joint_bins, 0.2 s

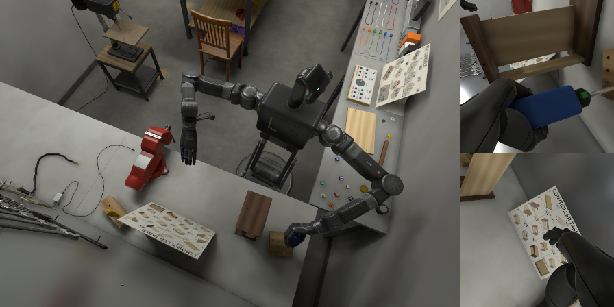R joints 95 80 -65 118 93 -79 2, 395 -331 331, 10 -14 -99, 82 57 0, 96, tips 15 -31 112, 21 124 112, 4 124 114, -12 124 110, -29 120 89. L joints 71 76 -76 109 101 -23 -89, 529 285 216, 85 1 -52, -1 100 1, 10, tips 15 -31 123, 21 -64 125, 4 -49 123, -13 -54 121, -27 -56 109. Torso joints 374. Base. Camera 715 83 1380, -35 -21 -91, -51 86 -1

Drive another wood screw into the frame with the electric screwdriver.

128 128 128 128 128 128 128 255 128 128 128 128 128 128 128 128 128 128 128 128 128 128 128 125 126 128 126 131 131 125 0 128 128 128 128 128 128 128 128 128 128 128 128 128 128 128 128 128 128 128
